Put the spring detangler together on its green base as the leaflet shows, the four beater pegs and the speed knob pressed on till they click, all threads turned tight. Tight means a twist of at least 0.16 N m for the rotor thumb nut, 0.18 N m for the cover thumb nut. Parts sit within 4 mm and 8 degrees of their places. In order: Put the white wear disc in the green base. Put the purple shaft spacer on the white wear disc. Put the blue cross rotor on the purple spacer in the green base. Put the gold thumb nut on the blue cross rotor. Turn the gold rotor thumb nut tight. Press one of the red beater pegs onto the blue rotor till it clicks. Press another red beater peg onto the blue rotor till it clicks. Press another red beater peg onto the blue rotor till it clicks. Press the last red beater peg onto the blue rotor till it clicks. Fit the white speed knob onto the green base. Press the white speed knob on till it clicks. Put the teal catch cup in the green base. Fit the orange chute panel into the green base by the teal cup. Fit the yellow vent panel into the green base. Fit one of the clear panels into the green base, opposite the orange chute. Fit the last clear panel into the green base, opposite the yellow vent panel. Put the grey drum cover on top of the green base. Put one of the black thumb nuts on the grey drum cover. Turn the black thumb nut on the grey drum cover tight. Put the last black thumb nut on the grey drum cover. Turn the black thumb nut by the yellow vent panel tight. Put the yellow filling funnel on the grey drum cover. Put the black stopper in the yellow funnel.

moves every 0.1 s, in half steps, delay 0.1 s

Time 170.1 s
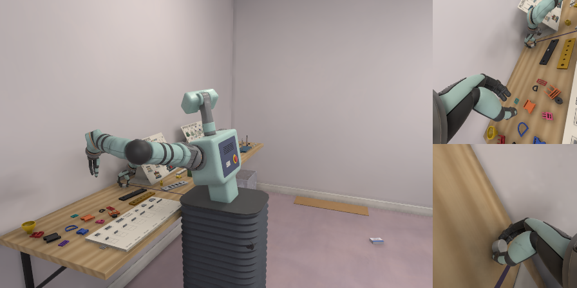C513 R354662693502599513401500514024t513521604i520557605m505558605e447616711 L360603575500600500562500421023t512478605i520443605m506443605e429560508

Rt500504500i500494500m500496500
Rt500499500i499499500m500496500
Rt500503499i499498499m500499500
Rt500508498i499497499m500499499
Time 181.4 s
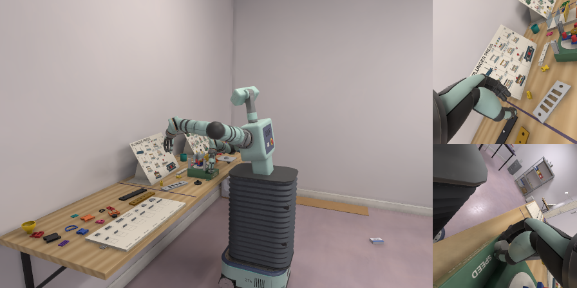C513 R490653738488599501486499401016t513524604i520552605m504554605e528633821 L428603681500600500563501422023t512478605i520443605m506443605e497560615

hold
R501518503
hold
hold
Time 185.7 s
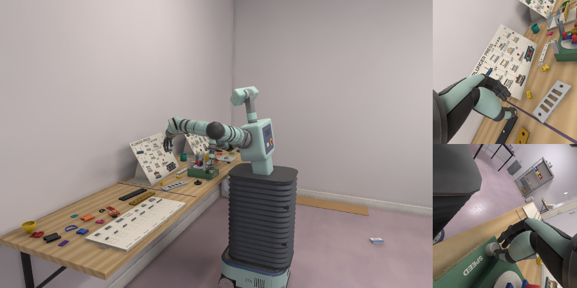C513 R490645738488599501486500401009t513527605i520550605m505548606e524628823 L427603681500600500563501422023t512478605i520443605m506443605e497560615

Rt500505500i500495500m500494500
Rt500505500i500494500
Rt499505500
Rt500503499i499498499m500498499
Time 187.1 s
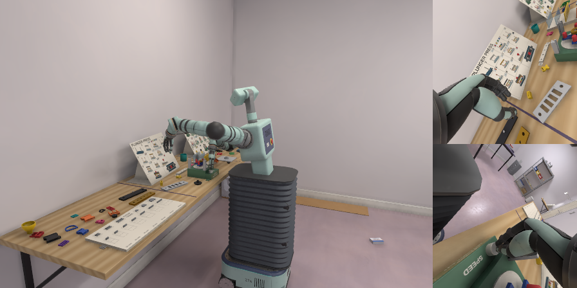C513 R490646738488599501486500401000t513535604i520542605m505542605e524628823 L427603681500600500563501422023t512478605i520443605m506443605e497560615

R503508499
R502510501
R502510501
R502508501e507514495
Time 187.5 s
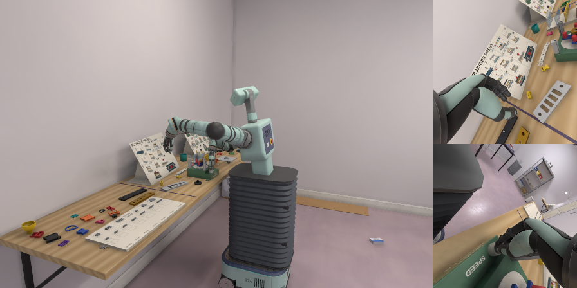C513 R490648738488599501486500401000t513535604i520542605m505542605e525629822 L427603681500600500563501422023t512478605i520443605m506443605e497560615

R501512503t501509497i498495499m500496498
R501516503t502515494i498493497m499493496
R501518503502500501500t502516493i498492497m499492496
Ri498493497m499493496
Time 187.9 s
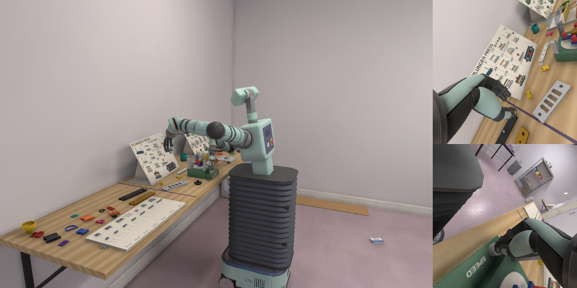C513 R490648738488599501486499401000t512536604i520541605m505540605e526630822 L428603681500600500563501422023t512478605i520443605m506443605e497560615

R499518502
hold
hold
R499510502
R499502502
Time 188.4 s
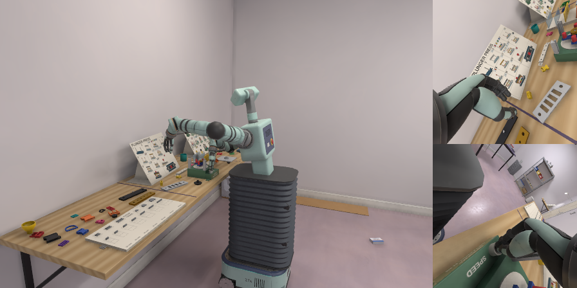C513 R490648738488599502486500401000t512536604i520540605m505540604e526630822 L428603681500600500563501422023t512478605i520443605m506443605e497560615

R499492502
R501484503
R504484502
hold
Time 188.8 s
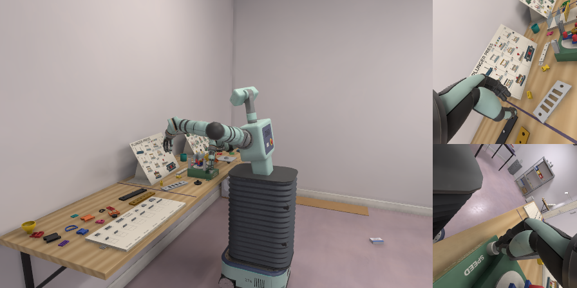C513 R489647738488599502486500401000t513537604i520540605m505540604e525629822 L427603681500600500563500422023t512478605i520443605m506443605e497560615

hold
hold
Rt502514494i498494497m499495497
Rt501506497i499500499m500501499
Rt500491501i501513502m501513501
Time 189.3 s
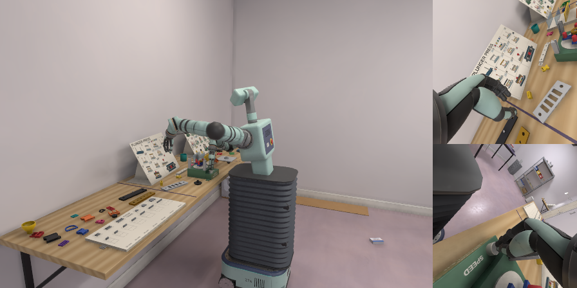C513 R490646738488599502486500401000t513537604i520541605m505540604e524628822 L427603681500600500563501422023t512478605i520443605m506443605e497560615

Rt500480501i501519501m501521502
Rt500479501i500517500m501516500
Ri499512499m499512500
hold
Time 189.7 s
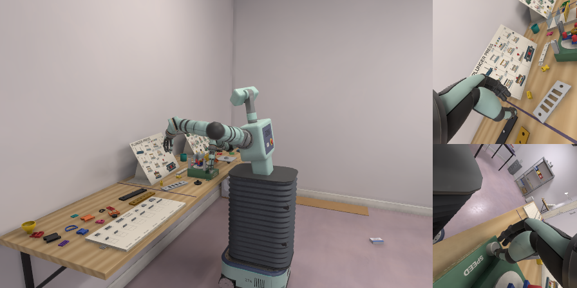C513 R490646738488599502486500401026t513520605i521558606m506558605e524628822 L427603681500600500563501422023t512478605i520443605m506443605e497560615

hold
hold
hold
R504492502
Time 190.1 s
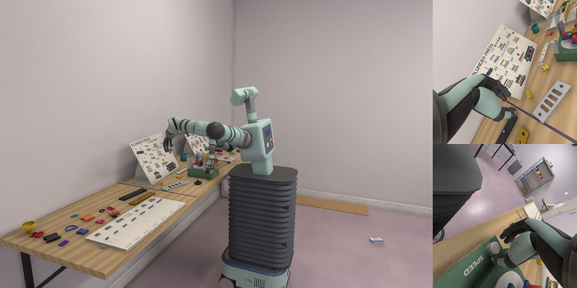C513 R490646738488599502486500401034t513516604i520562605m505562605e525628822 L427603681500600500563501422023t512478605i520443605m506443605e497560615

R504474502
R502450501
R497426510500502500500e471452510
R495410524500506500500t500497500i500503500m500503500e472438520
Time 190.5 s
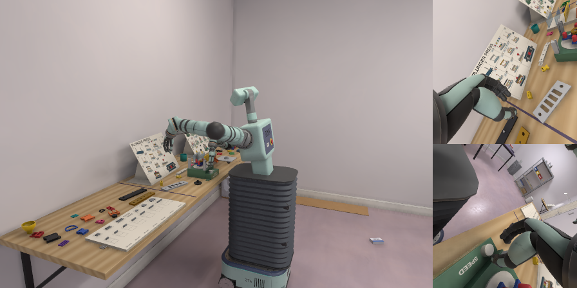C513 R490639739488599502486500401034t513516604i520562605m505562605e522624823 L427603681500600500563501422023t512478605i520443605m506443605e497560615

R489416548498512499500t500492500i500509500m500509500e489438539
R482432572498518499500t500486500i500514500m500514500e512450553
R477462591499522497500t500483500i500517500m500517500e533472559
R474486601499524497500e548490560
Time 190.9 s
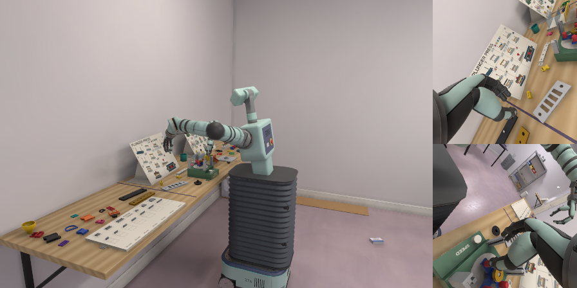C513 R486623751488599502475499403054t513507604i520573606m505573605e520612831 L427603681500600500563501422023t512478605i520443605m506443605e497560615

R473502603499524497500e557502555
R473508603500524500500t500497500e559506547
R473510603500526500500e557506542
R473510603499526497500e554504536
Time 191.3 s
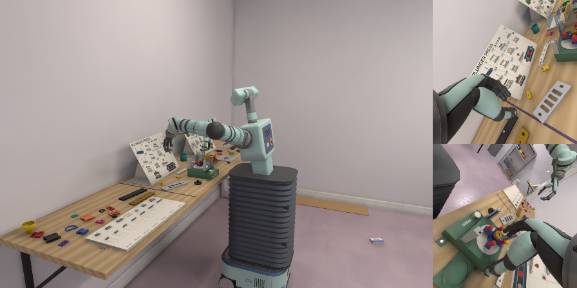C513 R480624773490599503458498409073t513496604i520582605m505582605e532611844 L427603681500600500563501422023t512478605i520443605m506443605e497560615

R473510605499526497500e550502529
R473510605500526500500e546502525
R472510602500526500500e538502519
R470510601500526500500e529500514
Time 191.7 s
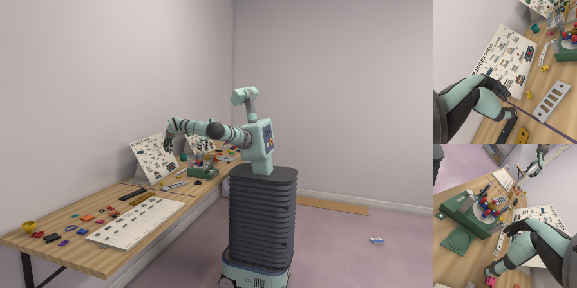C513 R473626796492600503441498419074t513496604i520582605m505582605e543612851 L427603681500600500563500422023t512478605i520443605m506443605e497560615

R464512600500530500500e521500508
R459514596500534500500e508502502
R456514585501536498500
R452516574499538497500
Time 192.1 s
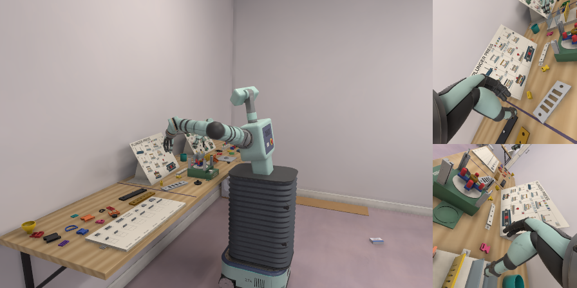C513 R464630820495600503422498438074t513496604i520582605m505582605e548612853 L428603681500600500563500422023t512478605i520443605m506443605e497560615

R451514563498538499500
R453516555500538500500
R452516548500538500500
R450514542500538500500
